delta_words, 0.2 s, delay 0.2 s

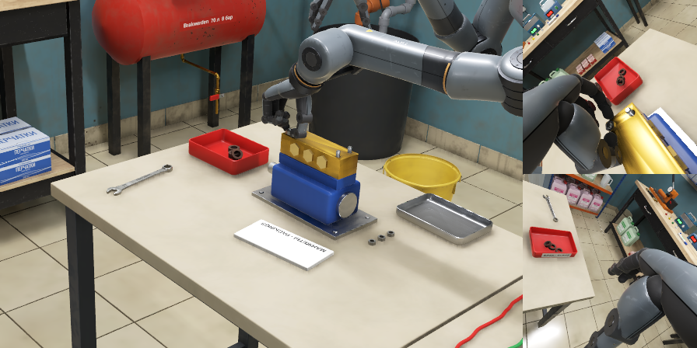R 208 524 1914, 0 100 0, -100 0 3, 96, tips 17 -13 122, 29 106 123, 6 107 125, -18 107 121. L 86 646 1554, 2 100 0, 62 -1 -78, 8, tips 17 -29 108, 25 -64 109, 6 -44 75, -13 -40 66. Base. Camera 787, 2 43 90, 100 -5 0

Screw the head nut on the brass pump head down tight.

R left 1 down 1 away 1 L right 1 near 1 ccw 46 close 6t500496500i499506500m500500500r500500500 B500500500
